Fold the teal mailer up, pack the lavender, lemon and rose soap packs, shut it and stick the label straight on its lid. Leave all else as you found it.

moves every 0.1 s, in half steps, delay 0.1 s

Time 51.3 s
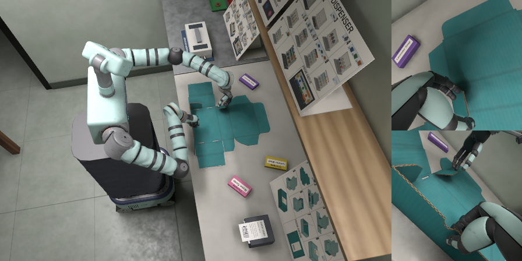C560 R479868467500600500599500510000t513532604i518540605m503541604e464839392 L520860494456582464435443449045t512489604i518430605m503432605e459806536

R498496499 L498480503
Li500501500
hold
hold
hold
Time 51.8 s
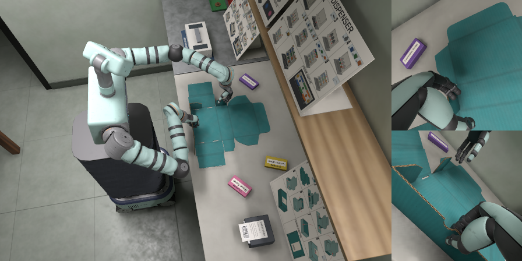C560 R479868467499600500599501510000t513532604i518541605m503542604e465839392 L520855495455582464435443449044t512489604i518432605m503432605e459803538

hold
L494498501
hold
hold
Rt506532483i497478487m502490494 L493492502
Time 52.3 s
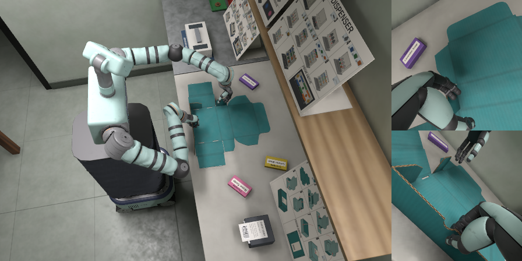C560 R479868467499600500599500510000t513532604i518541605m503542604e465839392 L520855495455582464435443450044t512489604i518432605m503432605e459803538

Rt502516494i498489495m501495497 L472466506501502498500t500497500i500502500m500501500
Rt500500499i500501500m501500500 L451442510504504495500t501491499i500506499m500503499
Rt500499500m500501500 L439442516505512487500t500497500i500502500m500501500
R497494500t499499500i497502500m500502500 L433456521508520481500t500501500m500501500
R497472500t500499500i499502500m500502500 L427470524513528474500
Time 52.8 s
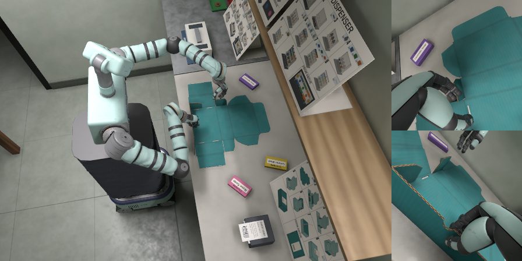C560 R479868467499600500599501510000t513529604i519542605m503543604e465839392 L511846498459586469430448451036t513483604i518436605m504434605e456798550

R498448499t500498500i500503500m500503500 L425480528516534467500
R497442495497496500500t500492500i500512500m500510501 L422484528517536462500
R496446489496490499500t500487500i500517500m500514501e528454494 L422486528517538462500
R494458475493478502500t500484500i500520500m501516500e521456470 L422488528517538462500
R492472461489464504500t500483500i500519500m501519500e503478451 L426490526517534465500
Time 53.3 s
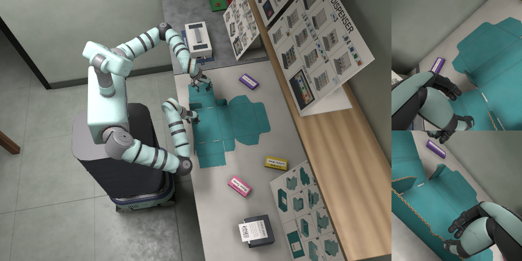C560 R479856466500600499599500514018t513522604i518553605m503552605e469832392 L492841506484598491406482472039t513487604i518435605m504434605e442796570

R490482451485454506500t500482500i500518500m500520500e487498442 L455492513510520480500
R490486444484450508500t500482500i499518500m500521500e478506437 L483498502504508495500
R492488443485448506500t500483499i499518499m500519500
R490490444483448505500m500514500 L500498497
R488490445482448506500i500506499
